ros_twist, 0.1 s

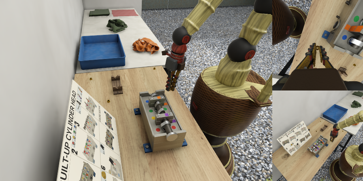R 406 28 100, 6 1 -100, 89 46 6, 11. Base. Camera 722 709 659, -15 -76 -63, -98 18 1

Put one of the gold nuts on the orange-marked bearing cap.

twist: {linear: {x: 0.079, y: 0.103, z: 0.166}, angular: {x: 0.03, y: -0.31, z: 0.61}}
gripper: {position: 0.000}
cmd_vel: {linear: {x: 0.000, y: 0.000}, angular: {z: 0.00}}
